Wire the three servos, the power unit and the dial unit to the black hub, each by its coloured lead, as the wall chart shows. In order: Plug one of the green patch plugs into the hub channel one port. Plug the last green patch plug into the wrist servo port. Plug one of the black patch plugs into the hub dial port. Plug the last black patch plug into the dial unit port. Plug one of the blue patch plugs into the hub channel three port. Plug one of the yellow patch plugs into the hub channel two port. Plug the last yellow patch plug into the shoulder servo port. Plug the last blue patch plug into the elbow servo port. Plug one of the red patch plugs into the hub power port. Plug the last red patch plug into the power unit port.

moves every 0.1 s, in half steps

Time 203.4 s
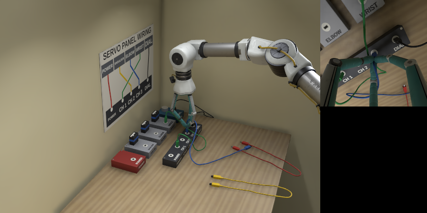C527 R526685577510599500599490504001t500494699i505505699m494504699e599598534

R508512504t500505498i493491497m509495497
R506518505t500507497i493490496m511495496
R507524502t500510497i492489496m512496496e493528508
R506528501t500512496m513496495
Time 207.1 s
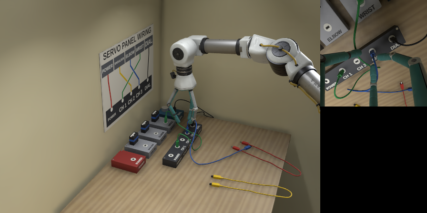C527 R527678578510600500599490504031t500464699i513508699m486508700e600597534

R506420495
hold
hold
hold
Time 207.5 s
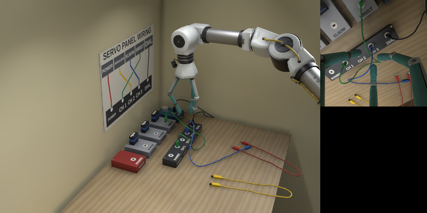C527 R528669578510599500599490504031t500464699i513508699m486508700e600593532

hold
B499500500
B490502500
B476504500
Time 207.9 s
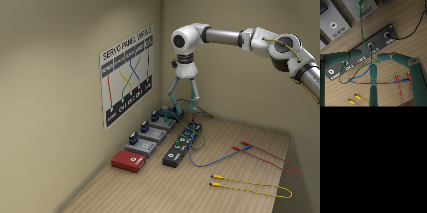C527 R528669578511599500599489504031t500464699i513508699m486508700e601593532

B464507501
B462507501
B470506500
R499500496
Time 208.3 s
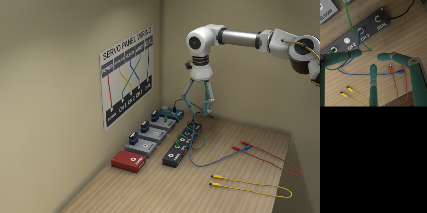C527 R542668571510600501599490504031t500464699i513508699m486508700e614593526

hold
hold
hold
hold
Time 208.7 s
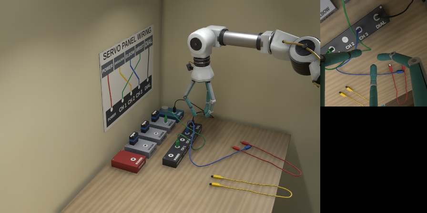C527 R543669572510599500599490504031t500464699i513508699m486508700e614593526

hold
hold
R502496496
hold
hold
